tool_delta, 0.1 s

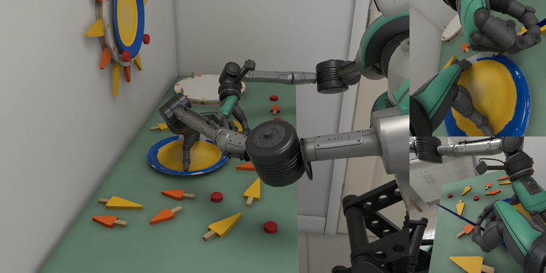R 90 541 1015, 48 71 -52, -70 -4 -71, 0, tips 18 38 106, 19 53 108, 7 45 62, -10 43 56, -22 42 51. L -53 601 1038, 0 100 1, -13 1 -99, 96, tips 15 36 106, 21 -130 107, 4 -130 108, -13 -131 105, -31 -125 83. Base. Camera 603, -1 46 89, 100 3 0

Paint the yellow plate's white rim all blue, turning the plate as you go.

R478480480515502485500t502521489i507476472r500500500l500500500 L500501505499501500500t501499500i500500500m500501501r500500500l500500500 B500500500
